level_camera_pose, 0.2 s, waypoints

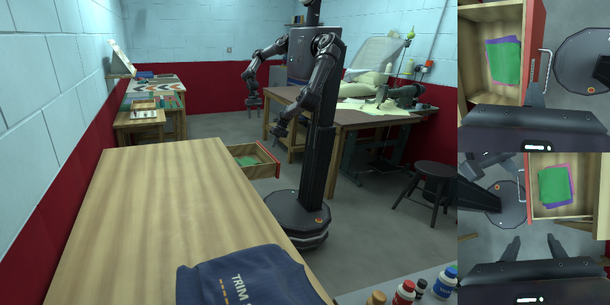R 176 517 1704, 7 97 -22, -95 0 -31, 57. L 289 654 1518, -34 94 -5, 90 34 27, 0. Base. Camera 1463, 0 42 91, 100 0 0
R544629676507597478405500469057 L572663629466594495590534527000 B500500500

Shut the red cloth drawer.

R545622688506598482404501471065 L572674632464593490589537526000
